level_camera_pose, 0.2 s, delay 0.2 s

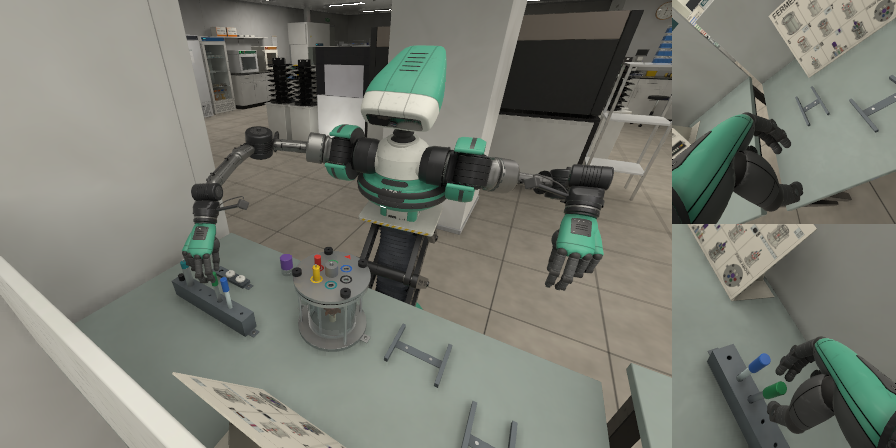R -345 537 652, -1 100 -1, -3 -1 -100, 34, tips 15 22 124, 24 71 125, 6 71 125, -10 40 66, -21 39 60. L 476 440 519, -1 100 0, 45 0 89, 46, tips 15 -16 124, 24 -77 125, 6 -77 125, -10 -40 66, -22 -39 60. Base. Camera 703, 0 51 86, 100 1 0
R414634413499600499497499400034t500500500i500500500m500500500r500500500l500500500 L619610380499600500545500589046t500500500i500500500m500500500r500500500l500500500 B500500500

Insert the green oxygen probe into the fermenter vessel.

R414637413499600499497499400034m500501499
